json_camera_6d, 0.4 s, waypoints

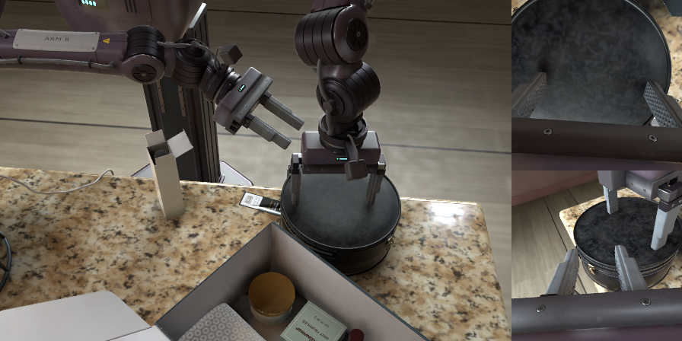R 58 -65 893, 82 57 -2, -48 68 -55, 40. L 125 41 852, 1 71 71, -100 0 1, 110. Camera 759, -1 -66 -75
{"right": {"position": [0.058, -0.065, 0.893], "rotation": [0.297, -0.466, -0.834, -0.482, 0.680, -0.552], "gripper": 0.040}, "left": {"position": [0.125, 0.041, 0.852], "rotation": [-0.004, 0.706, -0.708, -1.000, 0.003, 0.009], "gripper": 0.110}}

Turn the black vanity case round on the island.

{"right": {"position": [0.058, -0.062, 0.892], "rotation": [0.290, -0.480, -0.828, -0.477, 0.677, -0.560], "gripper": 0.040}, "left": {"position": [0.128, 0.052, 0.862], "rotation": [0.248, 0.692, -0.678, -0.969, 0.192, -0.158], "gripper": 0.110}}
